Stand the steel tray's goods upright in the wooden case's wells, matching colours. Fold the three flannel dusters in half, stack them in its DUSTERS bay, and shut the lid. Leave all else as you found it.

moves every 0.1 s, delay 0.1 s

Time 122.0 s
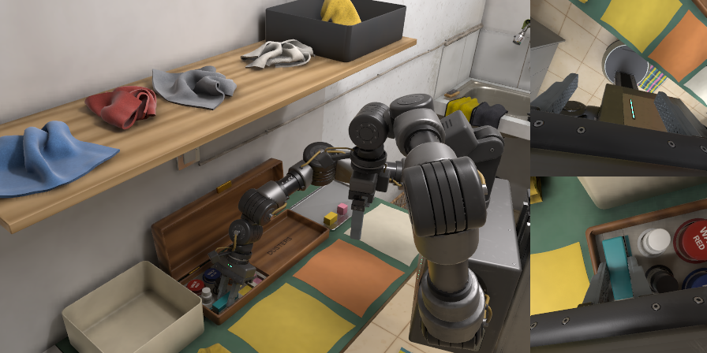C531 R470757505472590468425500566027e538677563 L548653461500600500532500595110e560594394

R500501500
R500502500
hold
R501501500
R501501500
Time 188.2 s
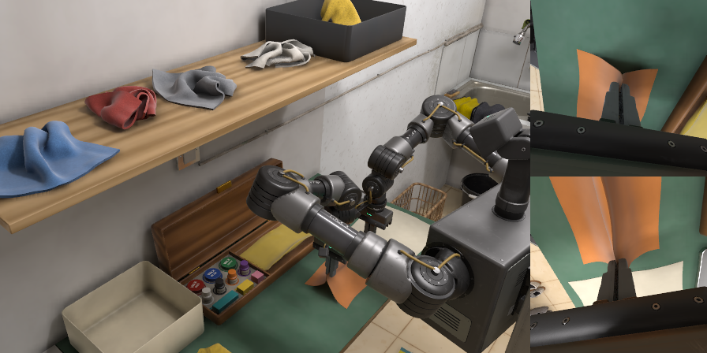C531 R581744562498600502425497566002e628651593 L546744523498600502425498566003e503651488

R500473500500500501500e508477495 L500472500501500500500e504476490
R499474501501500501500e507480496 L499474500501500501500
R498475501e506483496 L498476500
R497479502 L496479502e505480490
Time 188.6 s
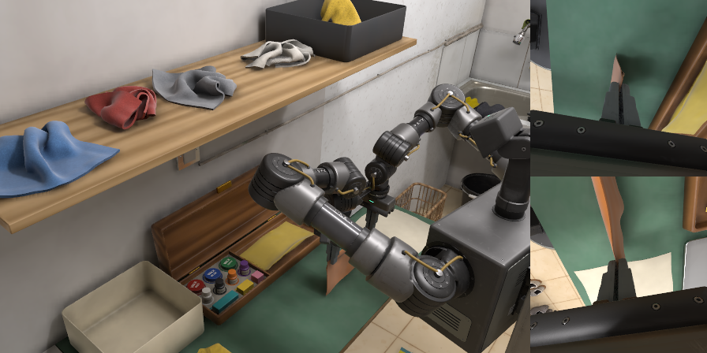C531 R580732562497600503425496566002e631642591 L546732523497600503425496566003e505642484

R494482504501500501500 L494482503501500501500e507477489
R491485505502500502500 L492485505502500502500e505482490
R490487506503500503500 L490487505502500503500e503489492
R487489508503500503500 L486489507503500504500e501493493
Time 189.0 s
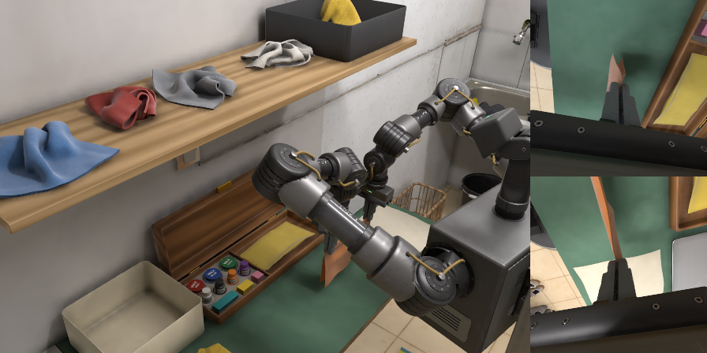C531 R577726564494600505425493566002e632638589 L542726525495600505425493566003e507635480

R484491509504500504500 L483492509504500504500e500495494
R481494511505500505500 L480494511504500505500
R478497512505500506500 L478497512504500505500
R476498514505500506500 L476498513505500506500
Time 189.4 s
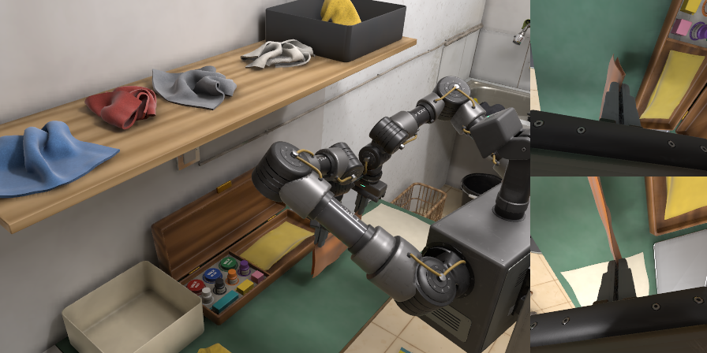C531 R569723569488599511426484565002e630636587 L534723530489599510426485565003e506633477

R474498515505500506500 L474499514505500506500
R474498515505500506500 L473499514505500506500
R474499515506500506500 L474499514505500506500
R474499515506500506500 L474499515506500507500
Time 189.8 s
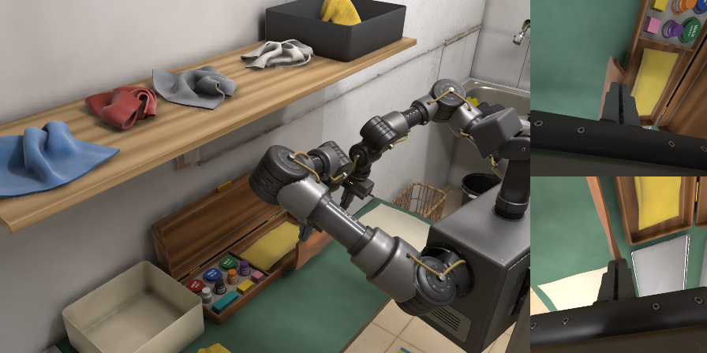C531 R557722575479596518427473563002e626638585 L523722536481597517427474564003e505635476

R474499515506500506500 L474499516506500507500
R475500516505500505500e491503493 L475499516505500505500
R475500516504500505500e490504493 L475500515504500504500
R475500516504500505500e490506494 L475500516504500504500
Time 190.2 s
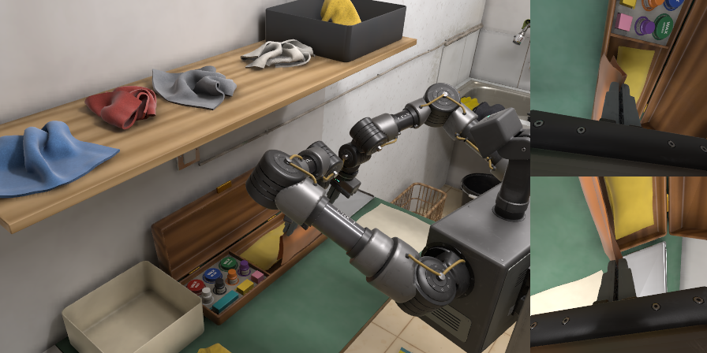C531 R546722581472593524430463561002e622640581 L512722542473593524430464561003e503638476

R476500517504500504500e489507494 L475501516504500505500
R476501517504500504500e489508494 L476501517503500505500
R476502517504500505500e490509495 L477501517504500504500
R477502518504500505500 L477502517504500504500
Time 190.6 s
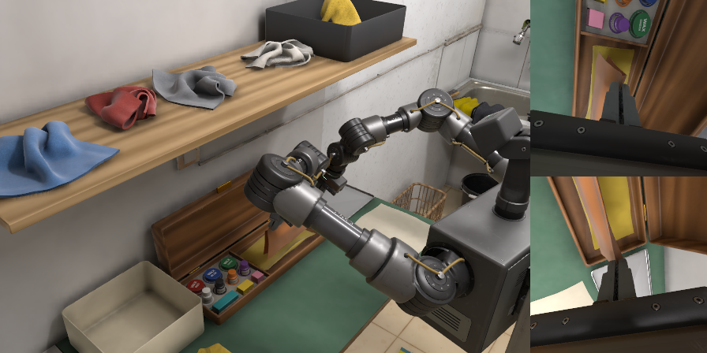C531 R536722589467590529432456559002e617643579 L501723549468590529432457559003e502640477

R477502518504500505500 L477502517504500505500
R477502518503500504500 L477502518504500505500
R478503518503500503500 L478503518503500503500
R480504516502500503500 L480504516502500502500
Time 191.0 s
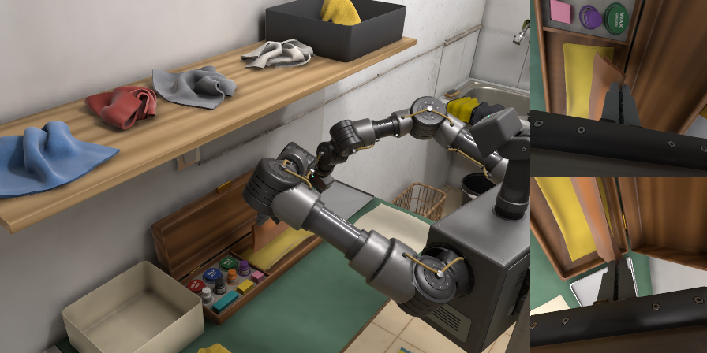C531 R526723596462587533435450557002e612649576 L491724557463587533435450557003e501644479

R482504515502501502500 L482504515502500502500
R484503514502501502500 L485503514502500502500
R486503512502500502500 L486502512
R489503510 L489503510501500501500
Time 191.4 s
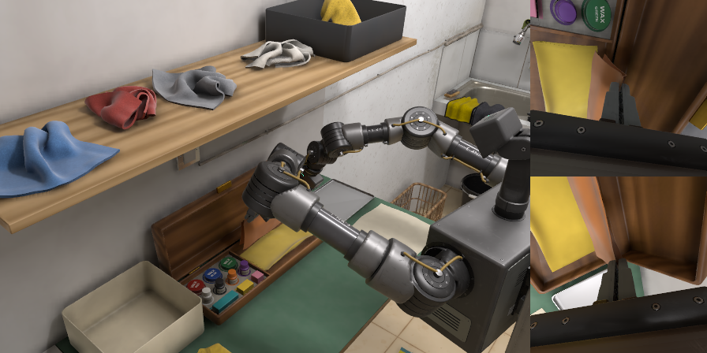C531 R519725602460585535436447556002e607654572 L484725563461585535436448556003e501647482

R491503509501500501500 L491503509501500502500
R493501507501500501500 L493502507
R495501505 L495501505
R497500503 L497500502
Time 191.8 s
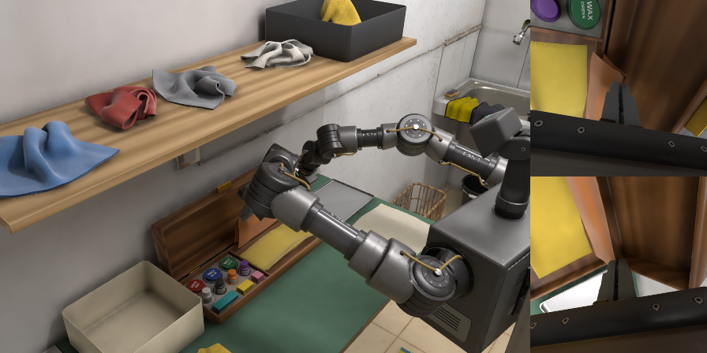C531 R515726605459584536437446555002e605657570 L481727566460584535437446556003e501649484

hold
hold
hold
hold
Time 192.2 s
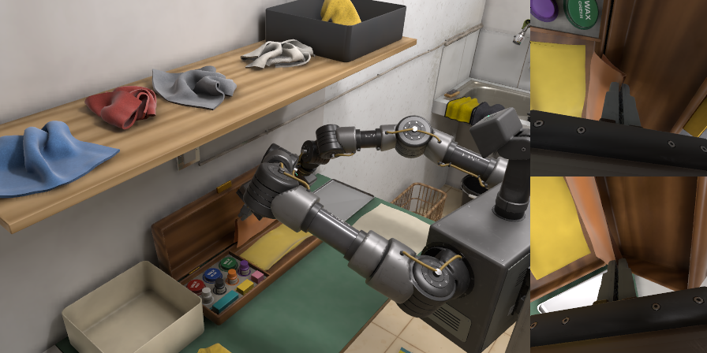C531 R515726605459584536437446555002e604658569 L480727566460584535437446556003e502649484

hold
hold
hold
hold
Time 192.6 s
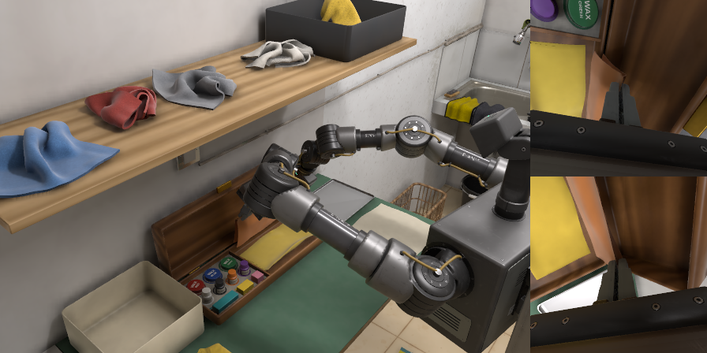C531 R515726605459584536437446555002e604658569 L480727566460584535437446556003e502649484

hold
hold
hold
hold
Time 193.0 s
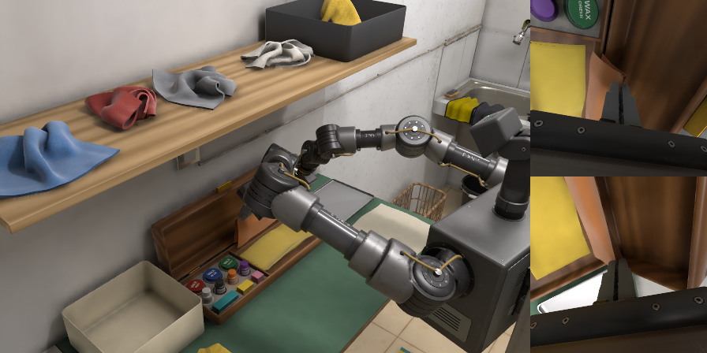C531 R515726605459584536437446555002e604658569 L480727566460584535437446556003e501649484

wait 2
R501503500 L501503500
R501507499 L502506499501500501500
R501510499501500501500 L502510499
R501512498 L502511499
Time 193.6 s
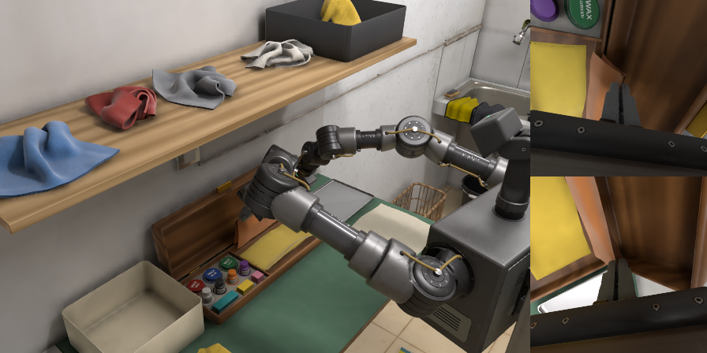C531 R515728605459584536437446555002e604659571 L481728566459584536437445555003e501651484

R502512498 L502511499
R502511499 L502511498
R503510498 L504510496
R505510495 L506509495
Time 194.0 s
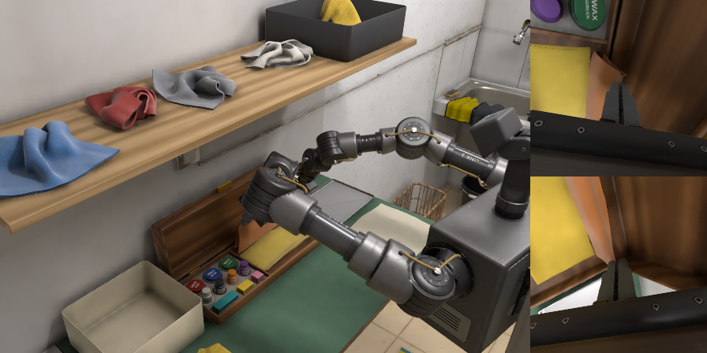C531 R516733605458583536437445555002e605661572 L482733565459584536437445555003e500653484

R507509493 L507508494
R509508493e505496506 L508508493
R509507493 L508508493
R508507493 L508508492
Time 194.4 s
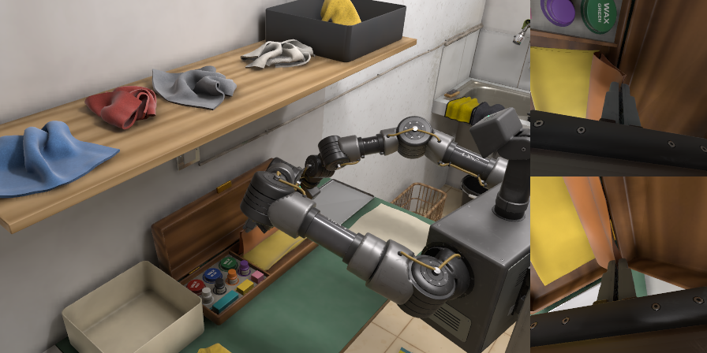C531 R519737602458583537437445555002e607660575 L485737563459584536437445555003e499655483

R508508493 L508508492
R508509493 L508508493
R508509494 L507509494
R508509493 L508509493
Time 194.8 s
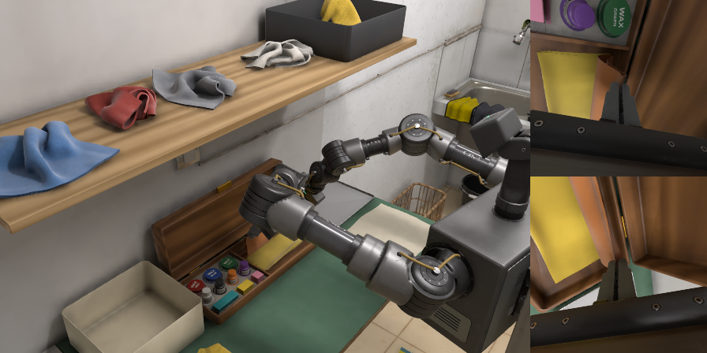C531 R522740599458583537437445555002e608661577 L488740560459584536437445555003e499656483

R507509493 L507509493
R507509494 L507509494
R508509494 L507509494
R508510493 L508509493
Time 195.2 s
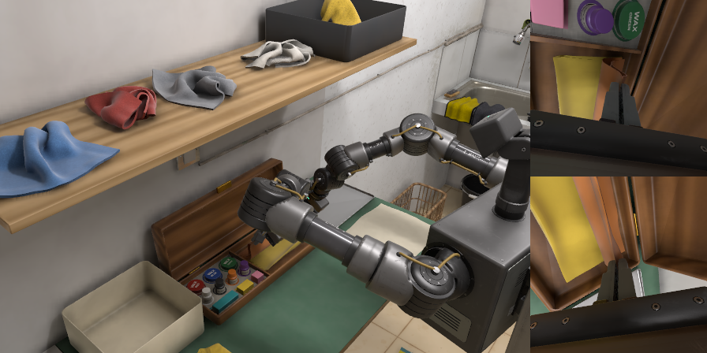C531 R525744596458583537437445555002e610662580 L491745557459584536437445555003e498658482

R508510493 L508509493
R508509493 L508509493
R507509494 L508509494
R507509494 L508509494
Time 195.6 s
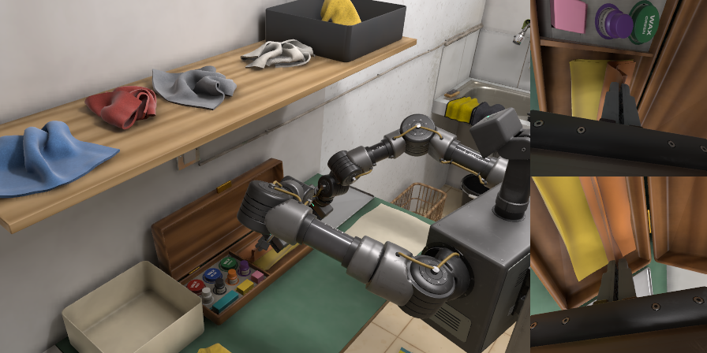C531 R529748593458583536437445555002e611663581 L494749554459584536437445555003e497660483

R508509493 L507509494
R508509493e501500501 L508509493
R508510493 L507509493
R507509493 L507509493
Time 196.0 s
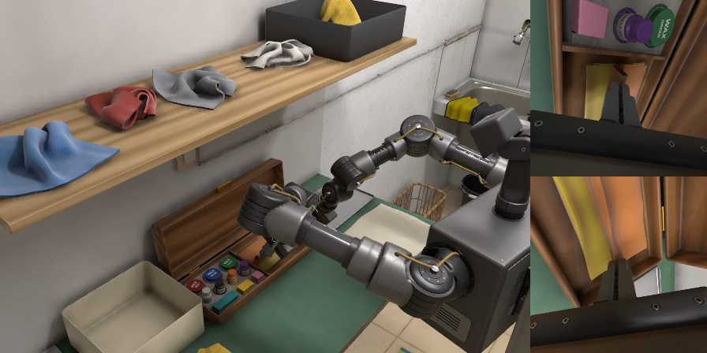C531 R532752591458583536437445555002e611664582 L498752551459584536437445555003e497662483

R507510494 L507510494
R506510495 L506509495
R505508497 L505508496
R504506497 L503506497
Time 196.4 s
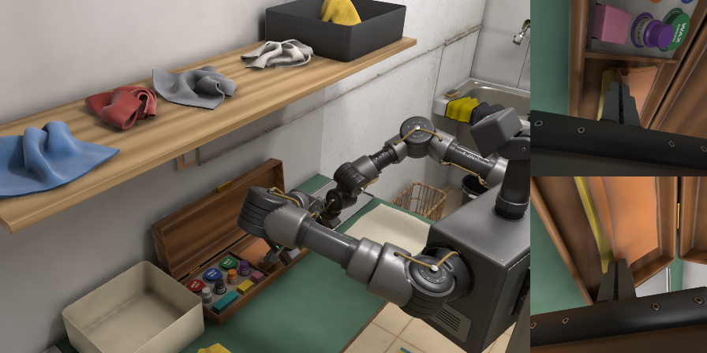C531 R535757588458583536437445555002e612666583 L500756549459584536437445555003e497665484

L502504498
hold
hold
hold
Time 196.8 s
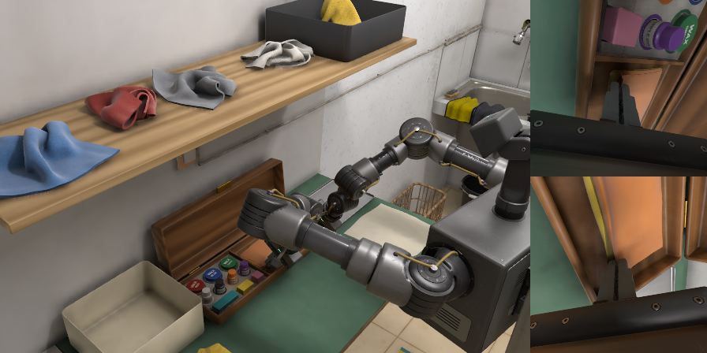C531 R535758587458583536437445555002e612667583 L501758548459584536437445555003e497665484

R500500500500500500512 L500499500500500500511
hold
hold
L500500500
hold
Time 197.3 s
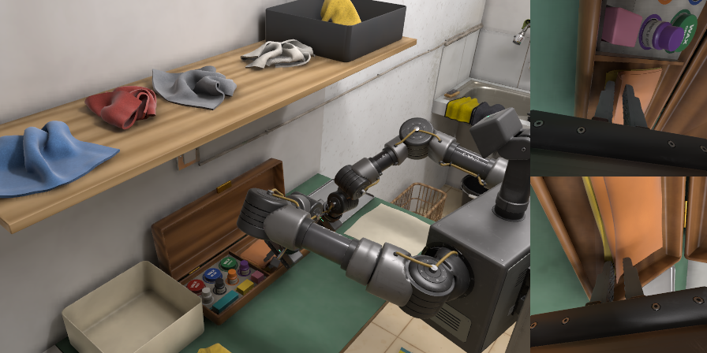C531 R535758588459583536437445555014e612667583 L501758548459584536437445555014e497665484

hold
R501498499 L501498499
R502495498 L502496498e502493501
R504492497 L504492497
R505489496 L506489496
R507487495 L507487494
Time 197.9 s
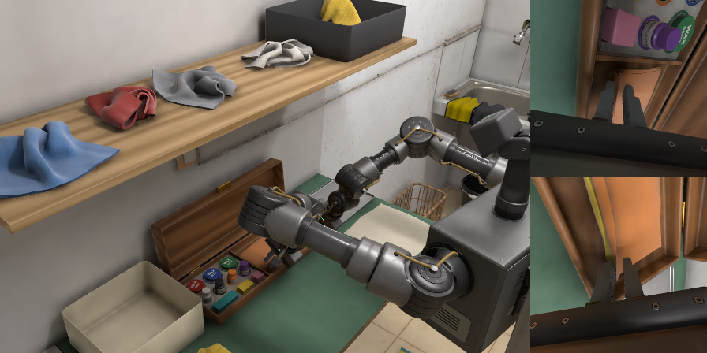C531 R536756586459583536437445555014e613664583 L502756547459584536437445555014e498662484

R508484493499500499500 L507484493
R508482493498500498500 L508482492499500498500
R508482492497500496500 L508481493497500496500
R508483493496500495500e503483497 L508483494495500496500
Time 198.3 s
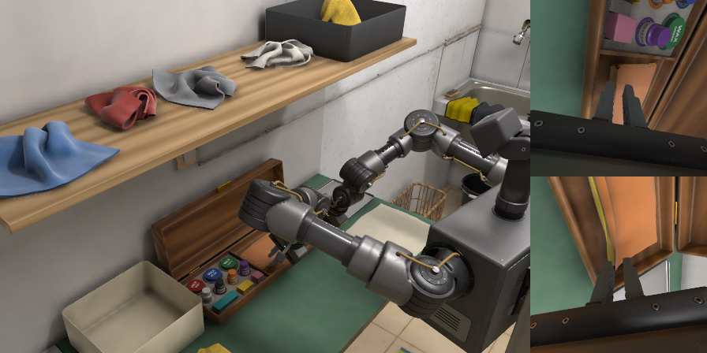C531 R539750584459584535437446556014e614660584 L505750545460584536436446555014e498658482

R507485495496500496500 L508485495495500496500
R508487497496500496500 L508488496496500496500
R510490498497500496500 L509489499497500497500
R511492500497500497536 L511492501498500497537
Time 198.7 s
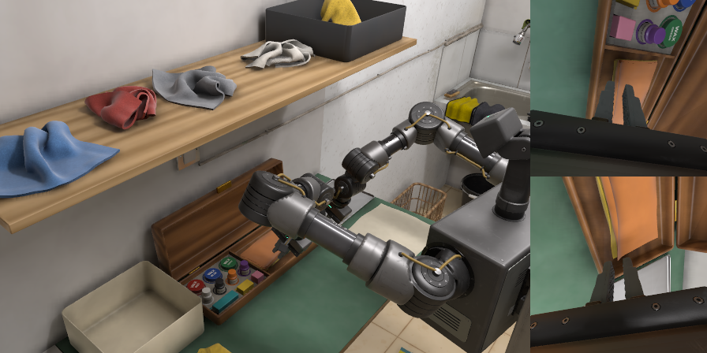C531 R543743582466589530433454559014e617653584 L509743542466589530433454559014e499651481

R513494503497500497500 L513494503498500497500
R515497505497500497500 L515497504497500497500
R518499507497500497500 L518499507497500497500
R521501509497500497500 L521501509497500497500
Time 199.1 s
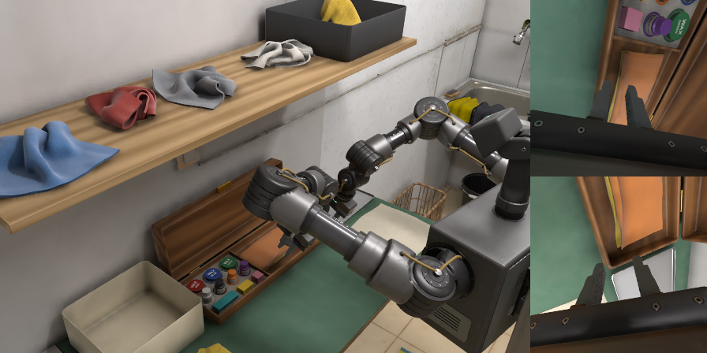C531 R549741583469592526431460560050e621651588 L514740544470591527431459560036e502649485

R524502511497500497500 L524502510497500497500
R525502511498500497500 L526502512497500497500
R526502512498500497500e519496512 L527502513497500497500e517497523
R527503513497500496500e520497513 L527502512497500496500
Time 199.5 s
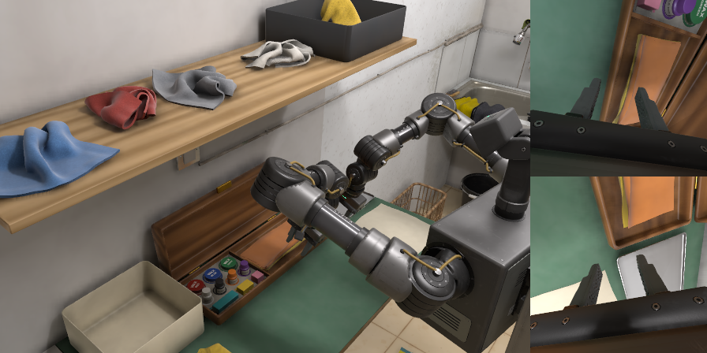C531 R559741588473594523429465562050e629650594 L525741549474594523430465562051e508649494

R528503512497500496500e522498514 L528502512497500496500
R528503512497500497500e522499513 L528502513497500497500
R527502513497500497500 L527503513497500497500
R528502513497500496500 L528502512498500497500
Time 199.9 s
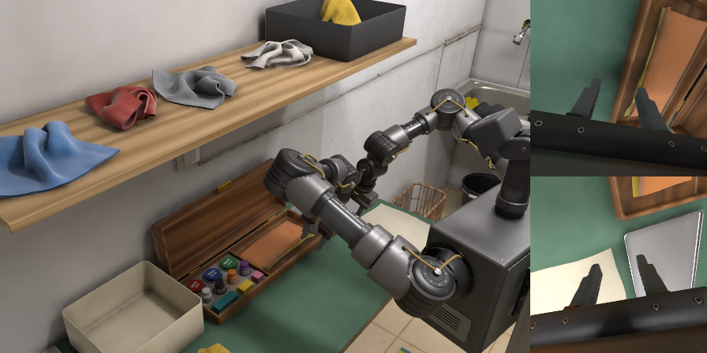C531 R571743593478596519428471563050e639649600 L536742554478596518428472563051e515649503

R528502512497500496500 L528502512498500496500
R527502512497500497500 L527502512497500496500
R527502513497500497500 L527502513497500497500
R528503513497500496500 L527502513497500497500
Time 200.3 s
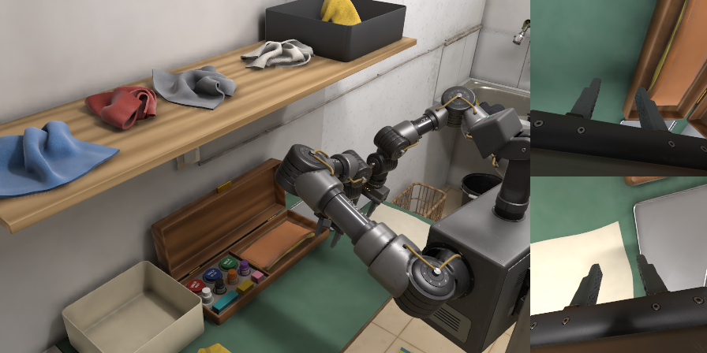C531 R582743599483597515427477564050e649650605 L548743559484598514426478564051e523651511

R528503513497500496500e520498507 L528503512497500497500
R527502512497500497500 L527503512497500497500
R526501511497500497500 L527502512498500497500
R528502512497500496500 L527502512498500496500
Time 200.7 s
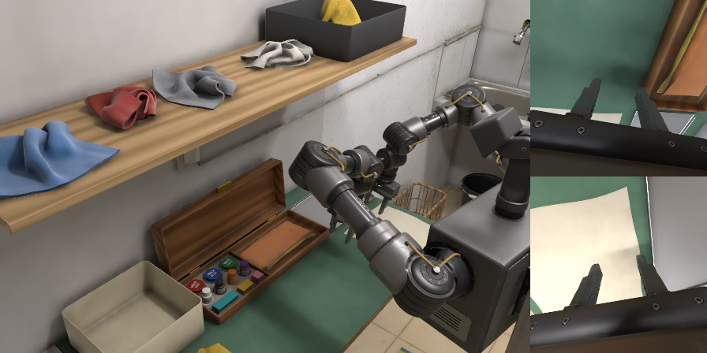C531 R594745604488599510425484565050e658650608 L560744565488599510425484565051e531653518

R528502513497500496500 L527502512497500496500
R527502513497501497500 L527502512497501497500
R526502512497501497500 L528502512498501497500
R525502511498500497500 L526502512498500497500
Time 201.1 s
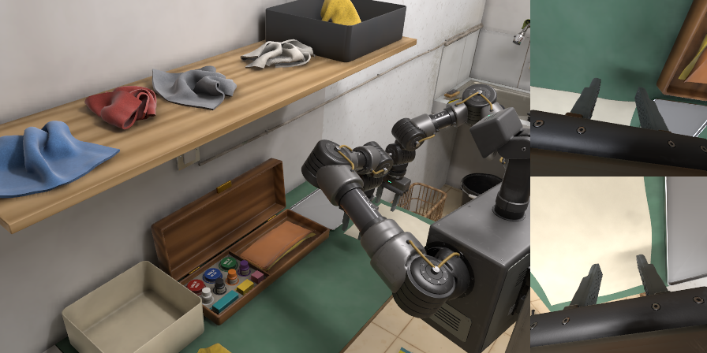C531 R606745610492600506425490566050e668651611 L572745570493600506425491566051e540655524

R523502510498500497500e515498501 L523501511498500497500
R521502509498500497500 L520501509498500497500
R519501508498500497500 L518501508498500498500
R516501507498500498500 L516501507498500498500
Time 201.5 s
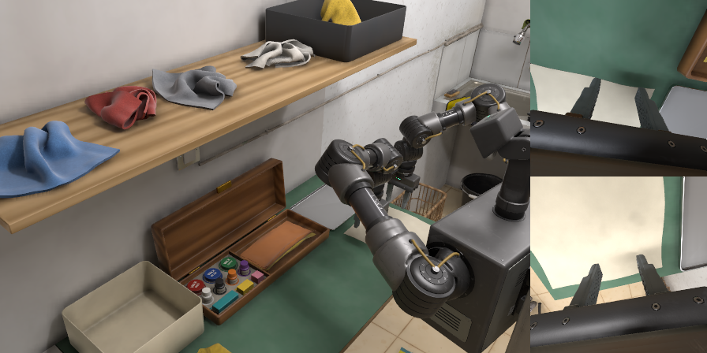C531 R615746614497600503425496566050e674651611 L581746575497600503425496566051e549657528

R513501506499500498500 L513501506
R511501505499500498500 L510501505499500499500
R508500504 L508501503499500499500
R505500502 L505500502
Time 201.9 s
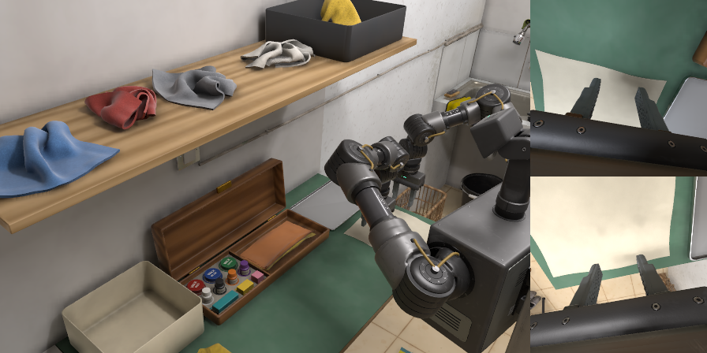C531 R621747617499600501425499566050e677651612 L587746578499600500425499566051e554658530

R502500501 L503500501
hold
hold
hold
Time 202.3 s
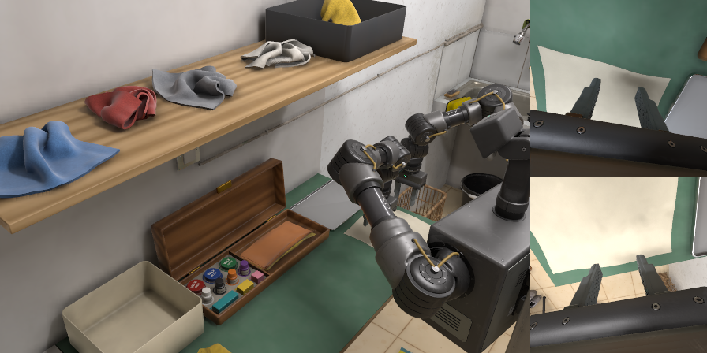C531 R622747617499600501425499566050e678651612 L588747578499600500425499566051e554658530

R502503499 L502503499
R505507498 L504508499
R508512498 L507513499
R509516498e508517505 L508516499
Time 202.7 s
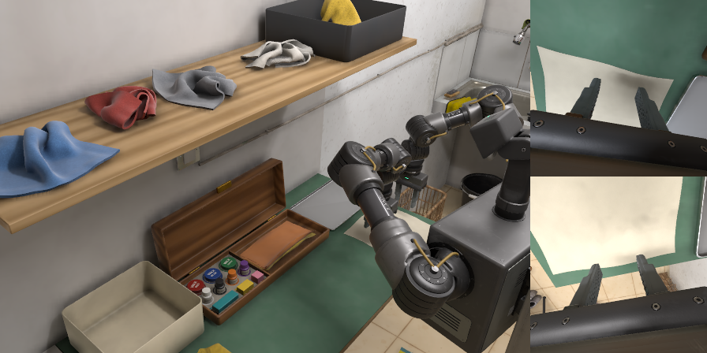C531 R624750617500600501425499566050e679653612 L589750578499600500425499566051e555661531

R509520497e508521506 L509520498
R509522497 L508522498
R506520498 L506520499
R504518499 L503517499
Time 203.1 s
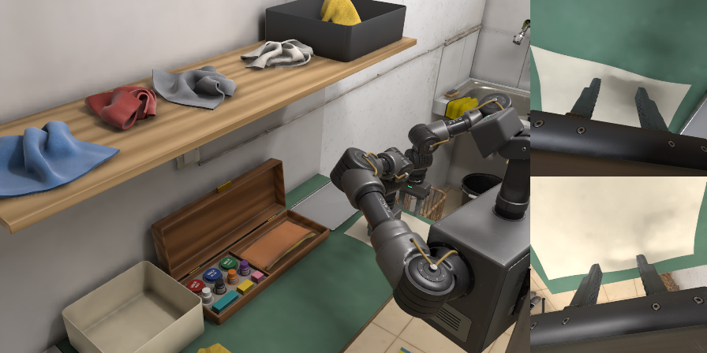C531 R627758616500600501425499566050e682659614 L592758577499600500425499566051e557665532

R501513499 L501514499500500499500
R500509499 L500510500
R500505500
L500501499
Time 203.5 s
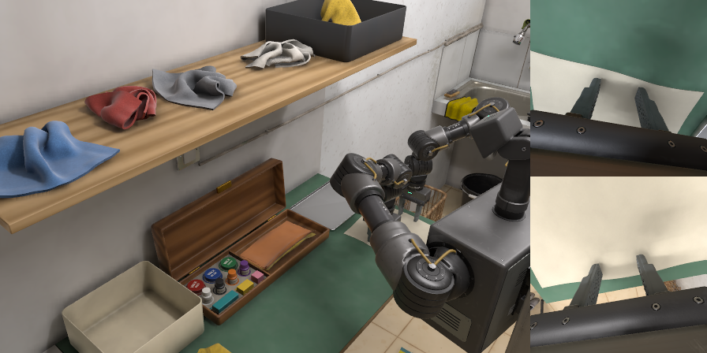C531 R628763616500600501425499566050e681664615 L593763577500600500425500566051e557670533

hold
hold
hold
R500501500 L500501500
R500502500 L500502500
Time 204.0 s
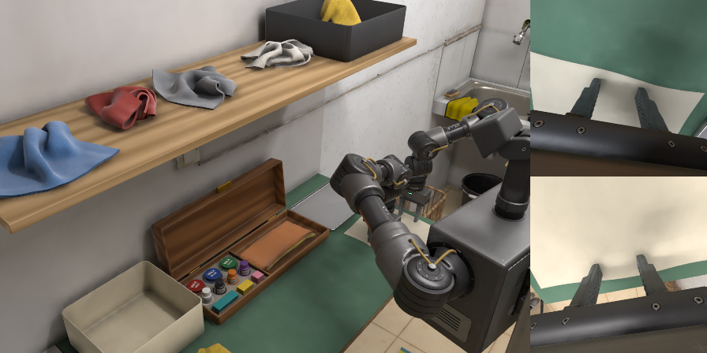C531 R628763616499600501425499566050e681664615 L593763577500600500425500566051e557670533

R500502499 L500503500
R500503499 L500503500
hold
hold
R500502500
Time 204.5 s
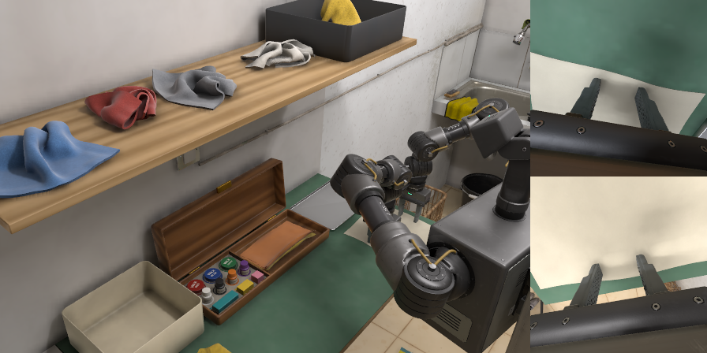C531 R628763616500600501425499566050e681664615 L593763577500600500425500566051e557670533

hold
hold
R500503500
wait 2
R500503500500500500492 L500503500500500500492
R500502500
L500502500500500500492
hold
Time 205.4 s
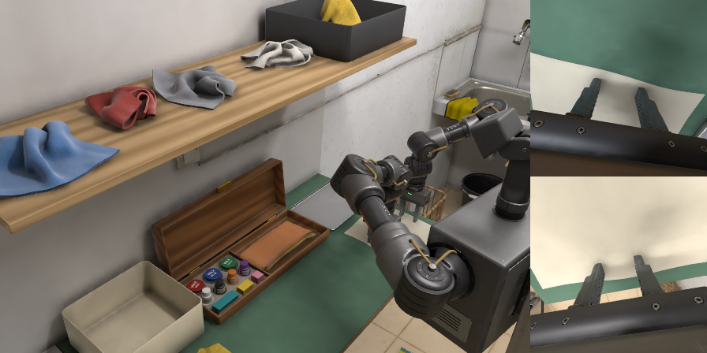C531 R628763616500600501425500566043e681664615 L593763577500600500425500566051e557670533

R499503500 L500503500
hold
hold
R499502500
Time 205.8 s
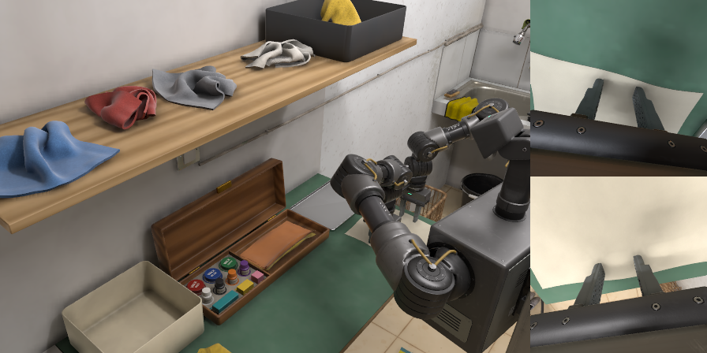C531 R628763616500600501425500566043e681664615 L593763577500600500425500566044e557671533

R499502500499500500492 L499502500500500500492
hold
R499503500
L499503500
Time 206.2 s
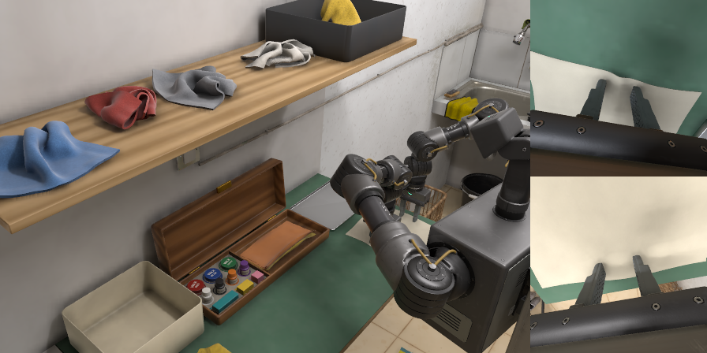C531 R628763616500600500425500566035e681664615 L593763577500600500425500566036e557670533

hold
R500502500
R500502500500500500493 L499503500500500500492
R500503500
hold
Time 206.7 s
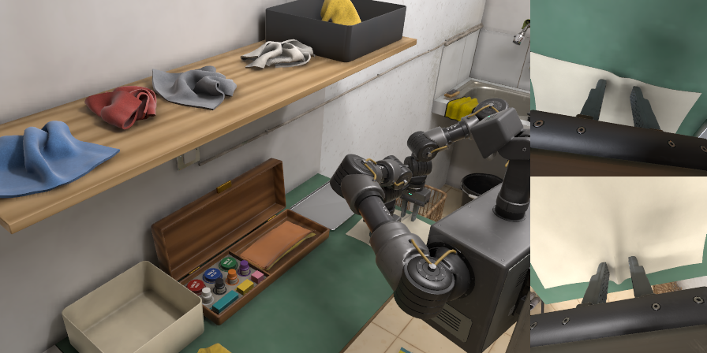C531 R628763616500600500425500566029e681664615 L593763577500600500425500566029e557670533

hold
R500503500500500500492 L499502500500500500492
hold
L499503501
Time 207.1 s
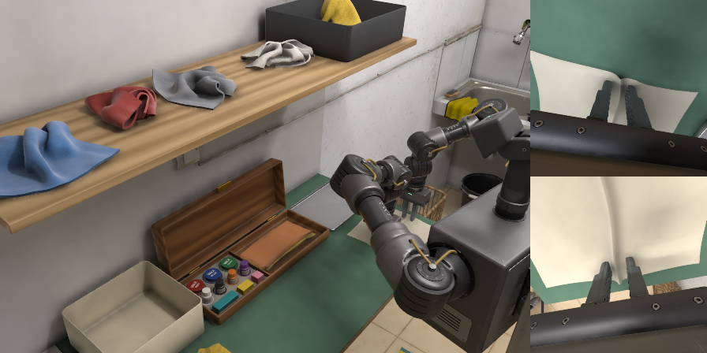C531 R628763616500600501425500566022e681664615 L593763577500600501425500566022e557670533

hold
R500502500500500500492 L499503501500500500493
hold
R499503501
hold
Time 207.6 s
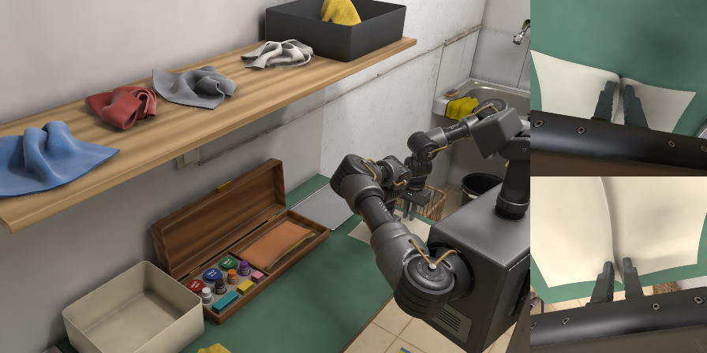C531 R628763615500600501425500566014e681664615 L593763577500600500425500566015e557671533

R499503501499500501494 L500502500500500500494
L500503500
R500503501500500500500 L499503501500500500497
hold
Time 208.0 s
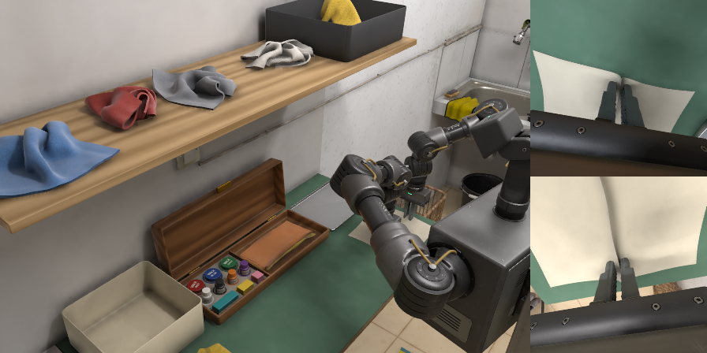C531 R628763615500600500425500566008e681665615 L593763577500600501425500566003e557671533

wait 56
R500502501
hold
R499503501500500500495
hold
hold
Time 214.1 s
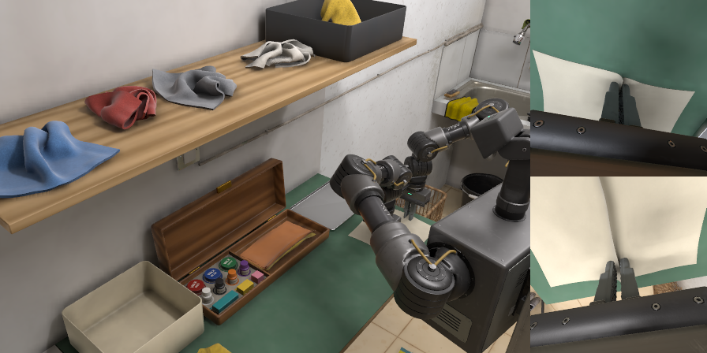C531 R628763615500600500425500566004e681664615 L593763577500600501425500566003e557671533

R499502501
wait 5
R499499501 L500499500
R499495502 L500496500
R499490501 L499491500
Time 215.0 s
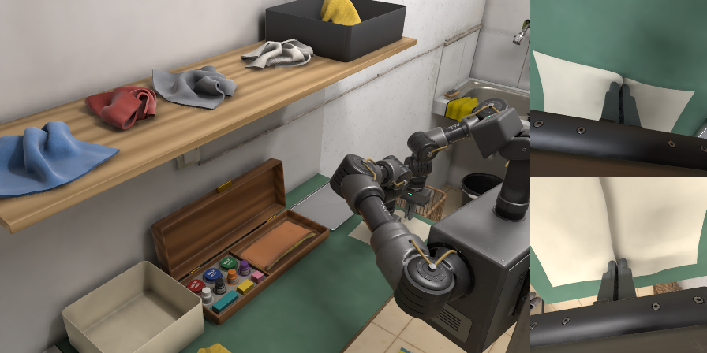C531 R628763616500600500425500566002e681664615 L593763577500600501425500566003e557670533

R500485500 L500486499500500501500
R500482500 L501482499
R500482500 L501482500
R500484500 L499484500499500500500
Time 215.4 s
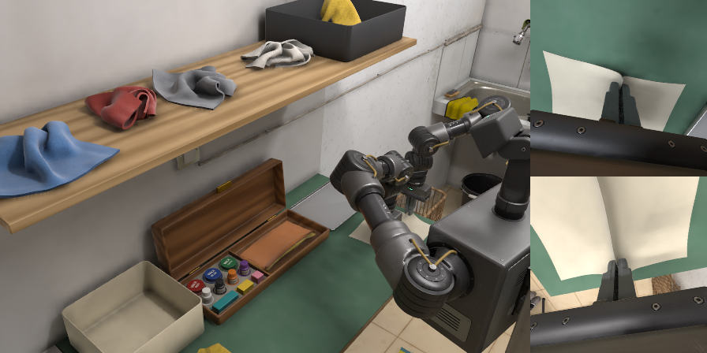C531 R628757616500600500425500566002e683660614 L593757577499600501425499566003e557665532

R499487501 L499487500
R499490500 L500489500
R499492500 L500492499
L500496499
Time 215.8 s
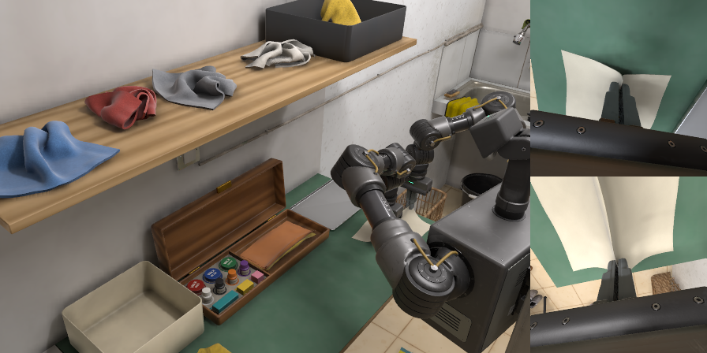C531 R627751616500600500425500566002e683657614 L593751577500600500425500566003e557662532

R500499500
L500500500
R500500500
hold
R500497500 L500498500
